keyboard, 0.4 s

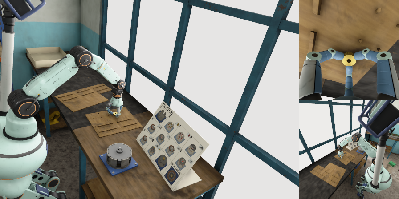R -113 914 1386, 0 100 0, -47 0 88, 28, tips 0 -22 131, 19 10 131, -19 11 131. Base. Camera 922, 7 48 88, 99 -15 0

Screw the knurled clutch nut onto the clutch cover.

> r2 x14 thumb 0 -2 1 index 3 2 2 middle -1 1 2
